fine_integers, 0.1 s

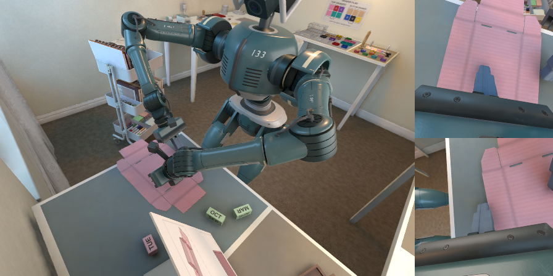R 386 2 802, -12 58 -81, 99 7 -10, 0. L 512 33 797, 4 -60 -80, -100 -5 -1, 0. Base. Camera 736 426 1375, -56 -49 -67, -72 69 9
38649,234,80205,-17887,-18516,-4709,0,51182,3318,79719,19030,-18151,6424,0,0,0,0

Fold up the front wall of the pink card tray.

39287,343,81536,-17946,-18538,-4867,0,50883,3390,78825,19070,-18176,6184,12,-6,-2,-1
